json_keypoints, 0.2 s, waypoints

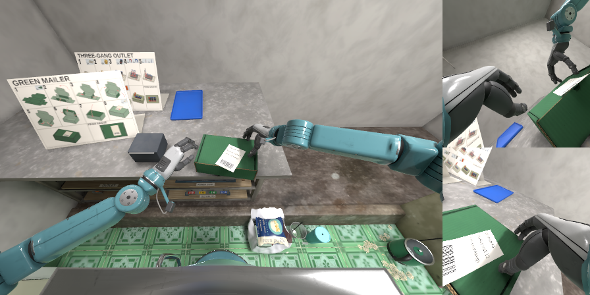R 522 -109 939, 3 38 -92, 99 8 7, 72, tips 16 0 124, 21 93 126, 5 82 124. L 451 101 982, 70 -46 -54, -45 30 -84, 26, tips 15 -26 124, 21 -67 125, 4 -67 125. Base. Head 0 50. Camera 131 1 1392, 64 0 -77, 0 -100 0
{"right": {"points": [518.0, -154.9, 1050.1, 475.9, -112.8, 936.2, 567.3, -105.1, 942.3], "thumb": [15.9, 0.3, 124.3], "index": [20.9, 92.6, 125.8], "middle": [4.5, 81.8, 124.1]}, "left": {"points": [367.0, 156.5, 1046.7, 441.1, 108.4, 962.3, 461.8, 94.6, 1000.8], "thumb": [15.0, -26.3, 124.2], "index": [21.4, -66.9, 125.3], "middle": [4.5, -67.5, 124.9]}, "base": [0.0, 0.0, 0.000], "head": [0.000, 0.879]}

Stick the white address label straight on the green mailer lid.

{"right": {"points": [542.2, -158.1, 1040.4, 491.0, -119.5, 927.2, 590.8, -106.7, 931.2], "thumb": [15.1, 1.1, 124.5], "index": [20.9, 92.7, 125.8], "middle": [2.5, 102.8, 126.1]}, "left": {"points": [353.6, 110.1, 1037.0, 433.7, 66.7, 956.3, 452.7, 56.0, 991.4], "thumb": [16.0, -32.3, 123.2], "index": [21.4, -63.9, 124.3], "middle": [4.5, -66.5, 124.9]}, "base": [0.1, -0.1, 0.000]}
